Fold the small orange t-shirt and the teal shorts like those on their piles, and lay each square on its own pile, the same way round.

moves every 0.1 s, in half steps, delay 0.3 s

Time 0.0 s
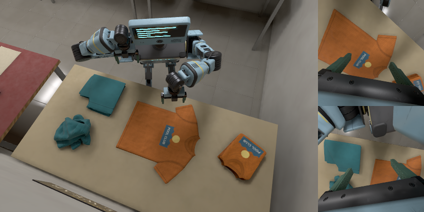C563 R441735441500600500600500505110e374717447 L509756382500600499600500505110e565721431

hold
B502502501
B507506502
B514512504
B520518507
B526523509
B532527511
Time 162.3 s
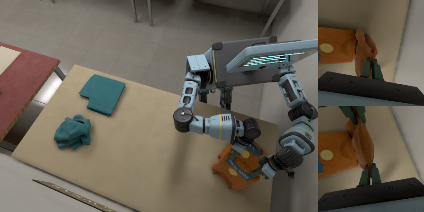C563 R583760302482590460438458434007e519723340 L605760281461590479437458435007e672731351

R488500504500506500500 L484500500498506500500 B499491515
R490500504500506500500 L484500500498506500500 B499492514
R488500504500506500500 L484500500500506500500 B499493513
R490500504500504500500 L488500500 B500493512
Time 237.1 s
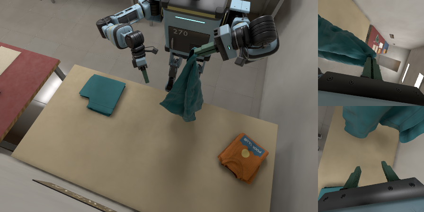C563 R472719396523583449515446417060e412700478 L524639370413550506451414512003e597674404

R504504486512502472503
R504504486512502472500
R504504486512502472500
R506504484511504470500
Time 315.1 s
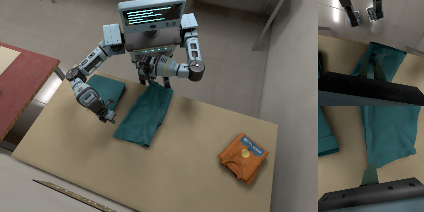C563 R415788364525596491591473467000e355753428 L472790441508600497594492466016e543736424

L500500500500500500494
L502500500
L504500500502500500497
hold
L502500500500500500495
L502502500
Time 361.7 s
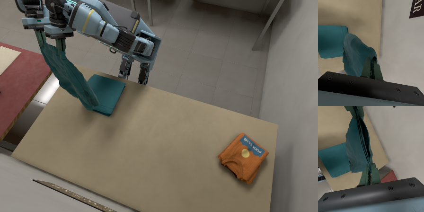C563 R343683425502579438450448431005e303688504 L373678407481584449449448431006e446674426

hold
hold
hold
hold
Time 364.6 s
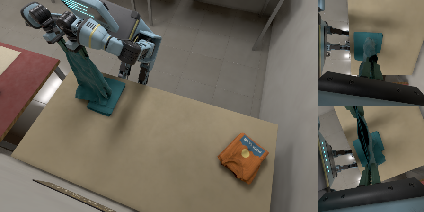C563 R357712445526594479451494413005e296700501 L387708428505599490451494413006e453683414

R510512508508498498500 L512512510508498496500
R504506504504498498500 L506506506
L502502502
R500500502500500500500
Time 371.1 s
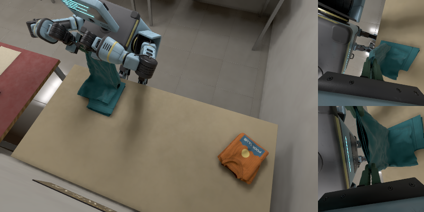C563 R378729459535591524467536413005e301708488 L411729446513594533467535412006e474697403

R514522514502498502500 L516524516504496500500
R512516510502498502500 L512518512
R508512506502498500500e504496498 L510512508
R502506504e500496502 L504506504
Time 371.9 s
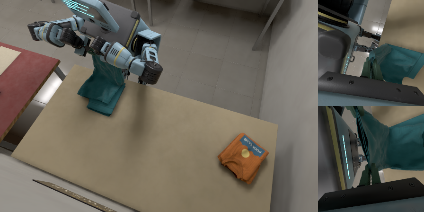C563 R384739464533590527469538413005e302711486 L417739452511593536469538413006e479705400

hold
hold
hold
hold
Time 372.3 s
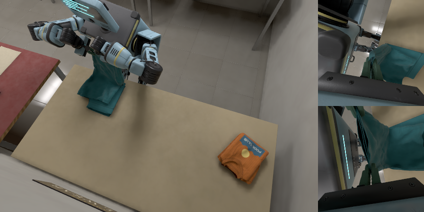C563 R384739464533590527469538413005e302711486 L417739452511593536469538413006e479705399

R496504490502500500500 L498504490502500500500
R492512478 L494510478
R489522468504500500500 L489520466504500498500
R487528460504500498500 L485526460
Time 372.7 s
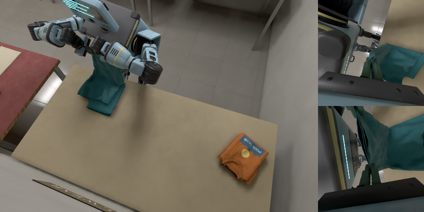C563 R384739464533590527469538413005e302711486 L417739452511593536469538413006e479705400

R485532458504500498500 L483530458504500498500
R485534458 L485532458
R487536460504500500500 L487536460504498500500
R487536462506500498500 L487536462504498500500e500522494
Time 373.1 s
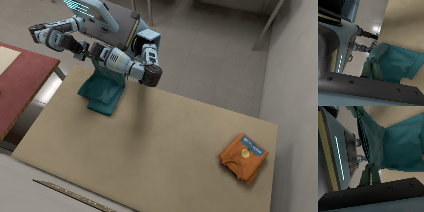C563 R382742458534590529469540413005e302715483 L415742447511592538470540413006e479710398

R487538464 L487538464504500498500e496520494
R487540464504500498500 L485538466504500498500e494526492
R487540464504500498500 L487540466504500498500e496528492
R489540464504500498500 L487540464504500498500e494522494
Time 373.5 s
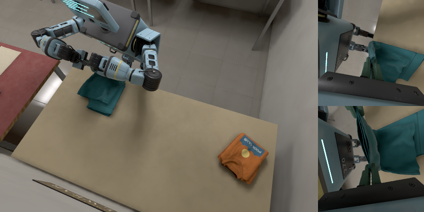C563 R379750449535588532470543415005e304721480 L412750438512590541470543414006e479716396

R489538466504500500500 L487540464504500500500
R487540466504500500500 L487538466504500500500
R487540464506500498500 L487538466506500498500
R489540464506500498500 L487540464506500498500
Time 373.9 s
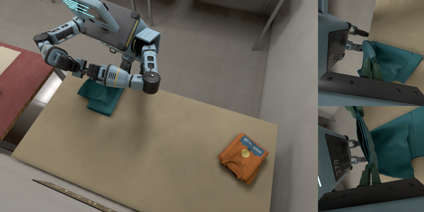C563 R376760440536586535471546416005e305727477 L409760429514589544471546416006e477721394

R487540464504500498500 L487540464506500498500
R487540466504500498500 L487540466504500498500
R487540466506500498500 L487540466504500498500
R489540466506500498500 L487540464506500498500
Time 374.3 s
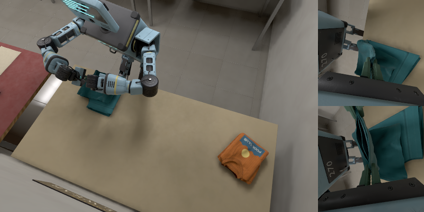C563 R373769433537585538471550418005e309732473 L406769421515587548472550418006e475727393

R489540466506500498500 L489540466506500498500e484518498
R489540466506500498500 L487540466506500500500e480516498
R489540466506500498500 L487540466506500500500
R489542466506500498500 L487540466506500498500
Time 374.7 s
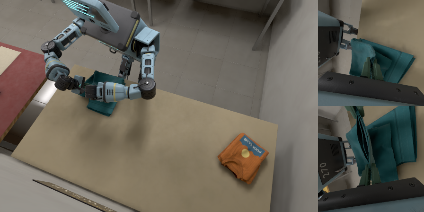C563 R371778425538582542472554420005e313738470 L403778413516584551472554420006e472733392

R489536468504500498500 L489536470504500498500
R492532472504500498500 L492532474504500498500
R494526480504500500500 L494524480504500498500
R496518488504500500500 L496516486
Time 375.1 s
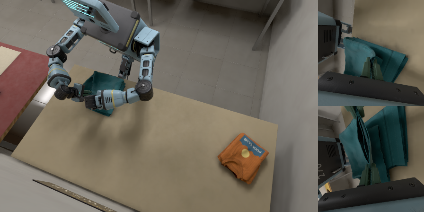C563 R368787417540579546473558423005e321742465 L401787406517582555473558423006e467737392

R498508494 L496508494
hold
L500500500
hold
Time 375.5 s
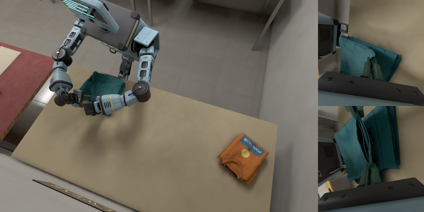C563 R366792413540578548474560424005e329745462 L399792401518580557474560425006e463741392

L500500500502500500500
hold
R500502500 L500502498
R498506496498500500500 L498506496
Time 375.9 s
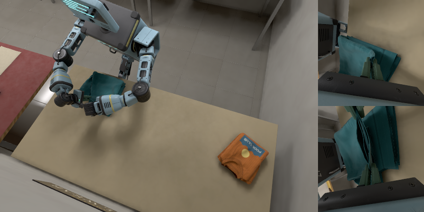C563 R366793413540578548474560425005e330745462 L399793401518580557474560424006e463741392

R498510494 L498508494498500500500
R498510494 L498508492
R500510494498500500500 L498510492498498502500
R500508494 L498510494
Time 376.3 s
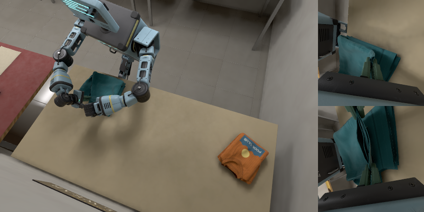C563 R366794412540578547474560424005e330746461 L399794401518580558474560425006e462742392

R500508494498500502500 L500510494498500500500
R498510494 L498510492
R498510494498500500500 L498510492498500502500
R498510494 L498508494
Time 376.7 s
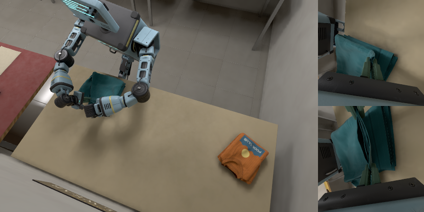C563 R366796411540579547473559424005e331746461 L399796399517581557474559424006e462743392

R500510494 L500508494498500500500
R500510494498500500500 L498510492
R498510492 L498510492498500500500
R498508494498502502500 L498508494e496496500
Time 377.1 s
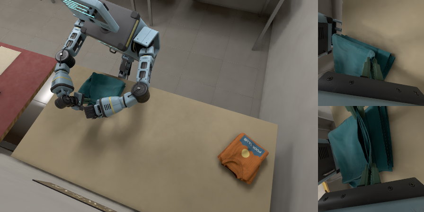C563 R365798409540580545473558423005e333747460 L398798398517581555473558423006e462743392

R500508496 L498506494498500502500
R498506496 L498504496
hold
hold
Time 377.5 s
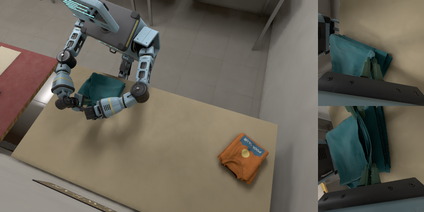C563 R365800408539581544472556422005e335748460 L398800396517582554473557422006e461744392

hold
R500498500498500500510 L500500500498500500510
R500496498496500500515 L500498498496500500515
R500496498496500500500 L500496496
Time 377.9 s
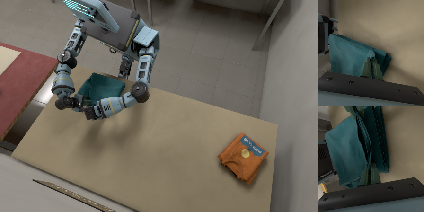C563 R365801408539581544472556422005e336748460 L398800396516583554473556422006e461744392

R500496498496498500511 L500496498496502500510
R500496496496500502500 L500496498496502502500
R500496498496500502510 L500496498496500502511
R500496498 L498496498496500500500
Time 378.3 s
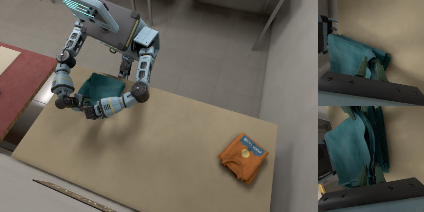C563 R365800407539582542472554421027e334747460 L398800395516584552473555421027e461743392

R498496498498500500510 L498496498496500500510
R500496498496500502500 L500498498496500502500
R500496498496500502500 L500498498496500502500
hold
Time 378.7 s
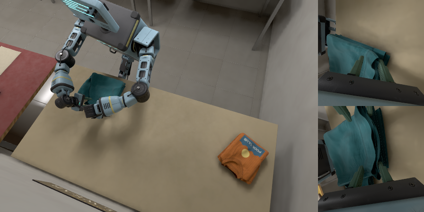C563 R365799407538583540472552419048e333747460 L397799395516585549472552419049e461742392

hold
R500500500 L500500500
hold
R500500498
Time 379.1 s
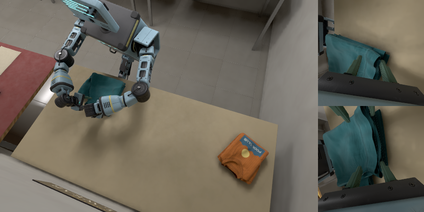C563 R365799406537584538471550418052e332746461 L397799395515587548471550418052e462741392

R498500492496500500500 L498500494496500500500
R494500486492500502500 L496500486492500502500
R490498478488500504500 L494498478488500504500
R488496472482500506500 L492496472484500506500
R486492474478500508500 L493492470480500508500
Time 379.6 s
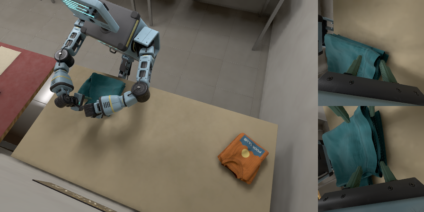C563 R364799405537585537471548417052e332746461 L397799394515588546471548417052e462741392

R486486478478500508500 L498486474478500508500
R488478486482500506500 L500478482482500506500
R492474492488500504500 L502474488488500504500e510472500
R492474494492502502500 L502474492492500502500e512476502
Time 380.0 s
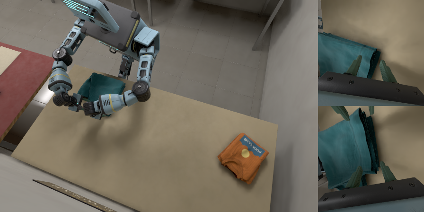C563 R362797400532591525469535411052e330743461 L396797388510593534469536412052e463739392

R496476498494502502500 L502476496494500502500
R498482500496500502500 L502482498494500502500
R500490500 L502488500
R500494500498500500500
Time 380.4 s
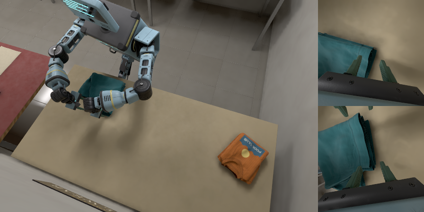C563 R360792398530594517468526409052e325739463 L396792385507596526468527409052e466734392

hold
hold
hold
R496482502500498506500 L502482502496498500500
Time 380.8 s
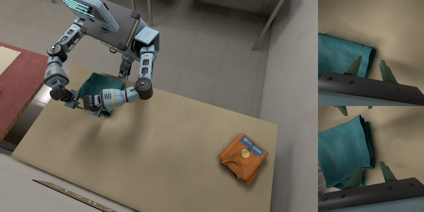C563 R360789398529595515468524408052e323737464 L396789385507597524468524409052e467733392

R492462510498496514500 L504462508492498502500
R490444528496494520500e478444516 L510442520490498502500
R487434546494492524500e464436527 L517434532488496502500
R487432560494492526500 L519434542488496502500
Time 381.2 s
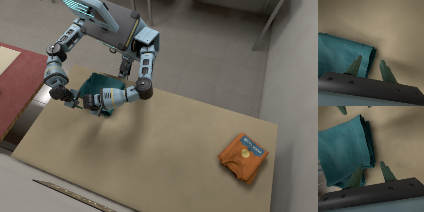C563 R359787398526595515468523408052e323736464 L396787385506597522468523408052e468732392

R489438568494494522500 L521440548488498502500
R491450574494496514500 L523450552490498502500e528466510
R493456578494498506500 L523456556492500502500
R493464582494500502500 L521464558494500500500
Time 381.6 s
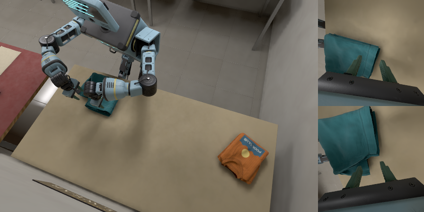C563 R357773409508599511470513406052e317723469 L400773393504599513470513406052e474725393

R493468584494500502500 L519468560494500500500
R491472586496500502500e455476557 L521474562496500502500
R494474588498500500500e459474559 L523476560496500502500
R494476588498500500500e461480559 L523476562496500500500
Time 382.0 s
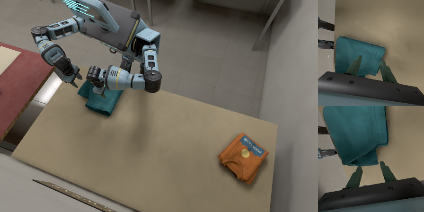C563 R355764427502600506470506405052e305716480 L405764406502600506471507405052e480719395

R494478588496500500500 L519478562496500500500
R493482582496500502500 L519482558496500500500
R495482570 L517484550498500502500e504478510
R497488552500500500500 L513488536498500502500
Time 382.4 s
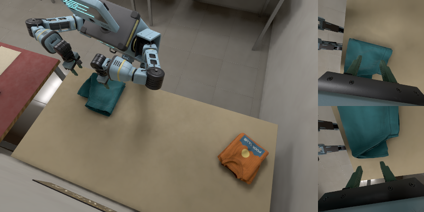C563 R354758446501600502470503405052e296711493 L410758419501600502471503404052e483714397

R499492536 L508492524
R498496518500500500500 L504496512
hold
hold
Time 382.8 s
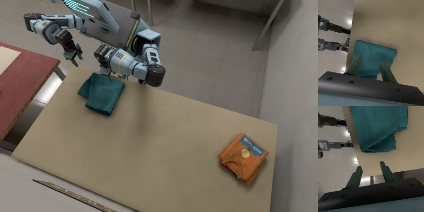C563 R353755460500600500470500404052e290709503 L413755429499600500471500404052e484710398

R506514500502500500495 L500514506502502498494
R512530500504502498484 L498530514506502498483
R518548500506502498500 L498548522510502498500
R522560500506502498488e506522474 L498560528512502496487
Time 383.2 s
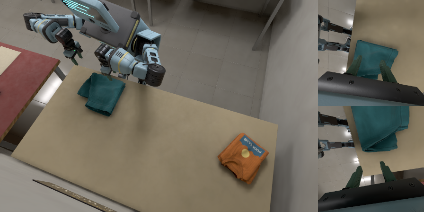C563 R353755462500600500470500405051e290709505 L413755430500600500471500404052e484709399

R524566502508502498500e508522472 L501566530512502496500
R524564502508502498489 L499564530512502496489
R524564502508502496500 L499564530512502496500e478530490
R524564502506502496495 L499564530512502496494
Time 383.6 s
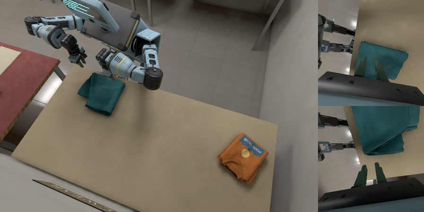C563 R357766462501600505469505405024e290713500 L413766435503600508469508405024e481714396

R522560502506502498500 L500560528510502498500
R520552502506502498495 L500552524510502498495
R516538500504502498500 L500538518508502498500
R510526500 L498524514
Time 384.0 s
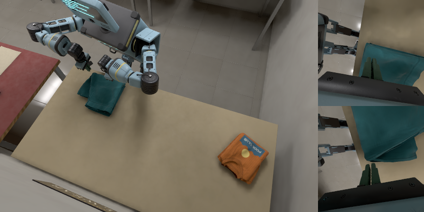C563 R362780463504599511468511406004e292719494 L413781442506598516468518407003e476721394

R504514500 L500512508502500500500
R500504502500500500500 L500504502
hold
hold
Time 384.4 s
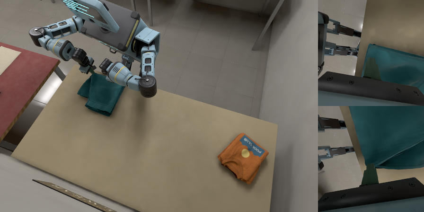C563 R365788463505599513467514407000e294725489 L413788446508598521467522408000e473727393

L500500500
R500504498 L500504500
R500508498 L500508500
R500510500 L500510500
R500510500 L500512500
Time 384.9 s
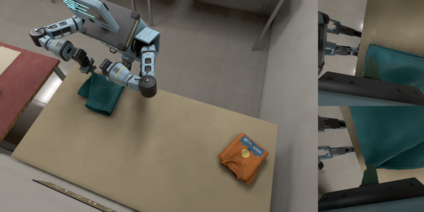C563 R365788463505599513467514407000e294725489 L413788446508597521467523408000e473728393

R500512500 L500512500
R500512500 L500510500
R500512500 L500510500
R500510500 L500512500
